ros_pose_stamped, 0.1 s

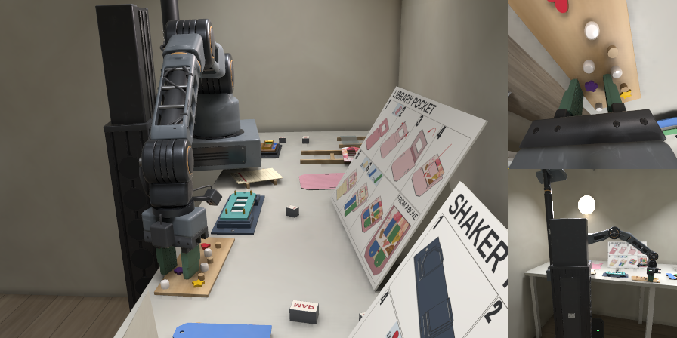R 7 -589 18, 0 0 -100, 89 -45 1, 35. Base. Camera 120 -1320 401, 3 96 -28, 100 -5 -5
pose: {position: {x: 0.0071, y: -0.5889, z: 0.0181}, orientation: {x: 0.853, y: 0.522, z: 0.001, w: 0.003}}
gripper: {position: 0.0352}
base: {forward: 0.0000, left: 0.0000, turn_left: 0.000}

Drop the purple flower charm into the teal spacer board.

pose: {position: {x: 0.0069, y: -0.5896, z: 0.0180}, orientation: {x: 0.853, y: 0.522, z: 0.001, w: 0.004}}
gripper: {position: 0.0321}
base: {forward: 0.0002, left: 0.0000, turn_left: 0.000}
